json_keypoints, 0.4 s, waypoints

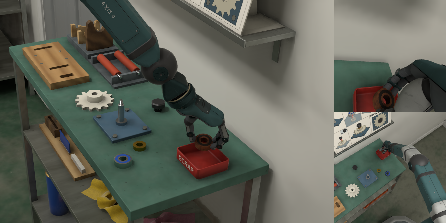R 738 -155 68, 6 23 -97, 83 -55 -8, 34, tips 15 23 124, 24 72 125, 6 72 125. Camera 244 -1117 789, 33 79 -52, 93 -37 3
{"arm": {"points": [731.1, -182.6, 184.8, 715.6, -140.6, 70.2, 760.5, -170.1, 66.0], "thumb": [15.3, 23.1, 124.1], "index": [24.3, 71.9, 125.1], "middle": [6.5, 72.0, 125.1]}}

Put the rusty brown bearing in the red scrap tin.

{"arm": {"points": [720.3, -179.2, 153.0, 711.1, -141.0, 38.0, 743.6, -162.2, 34.9], "thumb": [17.3, 48.4, 116.3], "index": [22.7, 60.0, 122.1], "middle": [5.5, 59.7, 121.0]}}
